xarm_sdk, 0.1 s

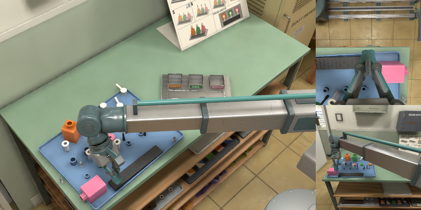R 504 674 99, -42 0 -91, -1 100 0, 0. Base. Camera -8 992 1184, 46 -44 -77, -68 -73 1
arm.set_servo_cartesian([503.9, 673.7, 98.7, 179.9, -24.9, -179.5])
arm.set_gripper_position(0)
base.move(0.0, 0.0, 0.0)

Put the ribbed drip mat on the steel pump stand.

arm.set_servo_cartesian([505.6, 665.3, 64.7, 179.9, -24.9, -180.0])
